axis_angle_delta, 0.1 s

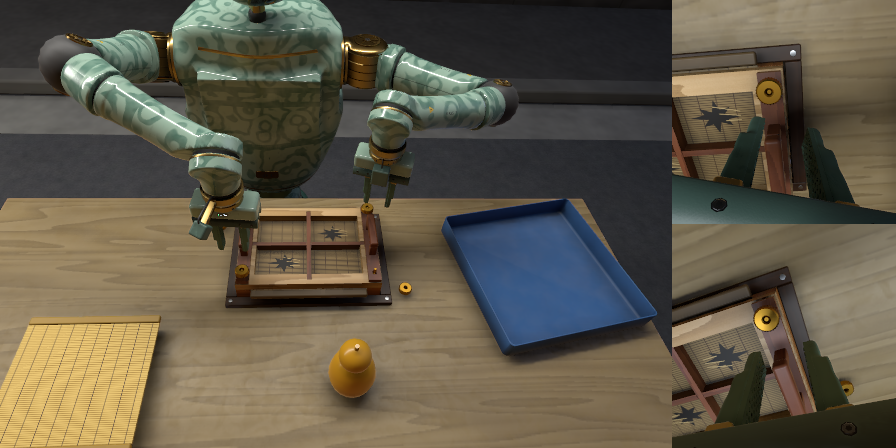R 503 -37 133, 0 0 -100, -9 -100 0, 34. L 385 251 132, 1 0 -100, 31 95 0, 34. Base. Camera 1026 94 800, -65 7 -76, 5 100 5

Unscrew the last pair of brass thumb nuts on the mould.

right position: 2.0 0.8 -0.4; rotation: 0.01 -0.03 -1.00 13.5
left position: -2.1 -0.9 -0.3; rotation: -0.01 0.04 -1.00 12.5
base: 0.0 0.0 0.0
